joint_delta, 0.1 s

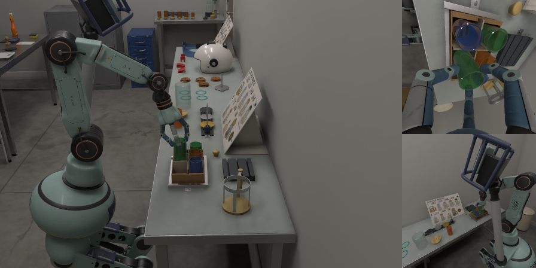R joints -5 -24 133 -17 44 42, 322 -19 140, 29 -16 -95, 85 -42 33, 47, tips 0 -29 146, 28 17 146, -28 16 146. Torso joints 88. Base. Camera 291 -1430 878, 8 89 -45, 100 -9 -1

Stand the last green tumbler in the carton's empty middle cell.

R501519527485455519485t500505498i486496496m514497496
